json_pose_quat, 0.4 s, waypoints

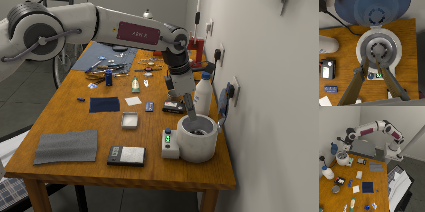R 677 414 145, 30 12 -95, 13 -99 -8, 19. Camera 579 -344 669, -1 83 -55, 100 4 4
{"arm": {"position": [0.677, 0.414, 0.145], "rotation": [0.051, -0.985, -0.058, -0.153], "gripper": 0.019}}

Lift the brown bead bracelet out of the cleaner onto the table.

{"arm": {"position": [0.699, 0.423, 0.074], "rotation": [0.052, -0.985, -0.058, -0.154]}}
